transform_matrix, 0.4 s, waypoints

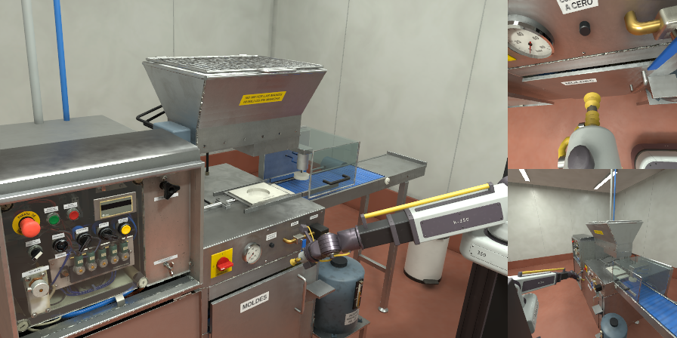R 448 -549 819, 8 -74 -67, -99 -10 0, 40. Camera 1515 442 1662, -62 -71 -32, -77 64 5
matrix: 0.069 -0.995 0.079 0.448 -0.666 -0.104 -0.738 -0.549 0.742 -0.002 -0.670 0.819; gripper: 0.040

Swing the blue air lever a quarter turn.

matrix: 0.069 -0.995 0.075 0.342 -0.666 -0.102 -0.739 -0.557 0.743 0.001 -0.670 0.798
